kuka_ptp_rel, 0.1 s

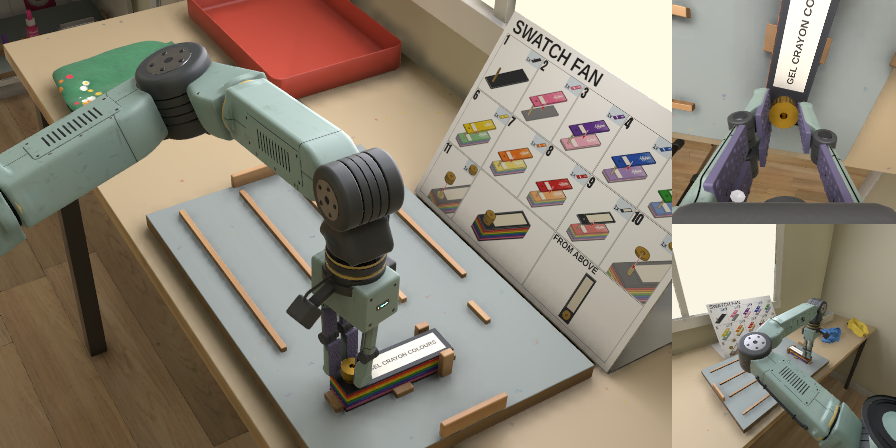R joints 2 103 78 100 75 99 79, 517 -397 78, 0 0 -100, -6 -100 0, 24. Torso joints 553. Base. Camera -49 -916 903, 56 54 -63, 70 -71 1

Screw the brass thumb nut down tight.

PTP_REL {A1 0.10, A2 -0.44, A3 -0.34, A4 -0.01, A5 0.36, A6 0.46, A7 6.09}
GRIP(0.3)
